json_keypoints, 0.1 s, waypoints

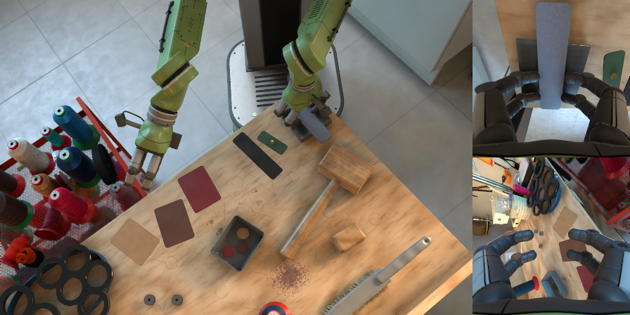R 632 -365 149, 67 -45 -59, -68 -4 -74, 48, tips 18 -32 131, 18 32 131, -18 32 131, -18 -32 131. L 433 12 16, 0 0 -100, 55 -84 0, 34, tips 18 26 130, 18 -24 131, -18 -24 130, -18 24 130. Camera 958 -73 1051, -37 -8 -92, 5 99 -11
{"right": {"points": [552.1, -311.1, 220.1, 655.3, -363.9, 174.1, 609.2, -366.4, 124.0], "thumb": [18.4, -32.2, 130.7], "index": [18.4, 31.9, 130.6], "middle": [-18.4, 31.9, 130.6], "ring": [-18.4, -31.9, 130.6]}, "left": {"points": [433.4, 11.8, 136.0, 448.2, -10.4, 16.0, 418.6, 34.5, 16.1], "thumb": [18.4, 25.7, 130.4], "index": [18.4, -24.1, 130.5], "middle": [-18.4, -24.1, 130.4], "ring": [-18.4, 23.7, 130.4]}}

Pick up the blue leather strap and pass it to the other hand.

{"right": {"points": [552.5, -310.8, 220.2, 655.7, -363.6, 174.2, 609.5, -366.1, 124.1], "thumb": [18.4, -32.5, 131.4], "index": [18.4, 32.2, 131.2], "middle": [-18.4, 32.2, 131.2], "ring": [-18.4, -32.2, 131.2]}, "left": {"points": [432.5, 12.3, 133.9, 443.1, -3.1, 13.9, 422.5, 27.8, 13.9], "thumb": [18.4, 23.4, 129.7], "index": [18.4, -19.1, 128.6], "middle": [-18.4, -19.1, 128.5], "ring": [-18.4, 18.7, 128.5]}}
